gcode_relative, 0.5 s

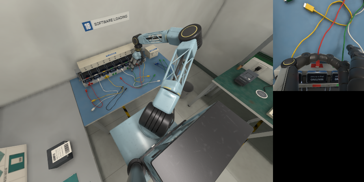R 661 -325 856, -13 7 -99, 5 100 7, 0, tips 0 -12 158, 30 97 175, 0 7 161, -30 99 174. Base. Camera -3 164 1631, 44 -31 -85, -57 -82 0

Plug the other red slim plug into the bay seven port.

G91 G1 X0.2 Y-0.7 Z-1.4 A5.8 B-1.9 C0.7 S0.0
M100 (thumb) 0.0 -8.1 5.1
M100 (index) 0.0 15.0 -8.0
M100 (middle) 0.0 12.9 10.1
M100 (ring) 0.0 15.8 -8.3
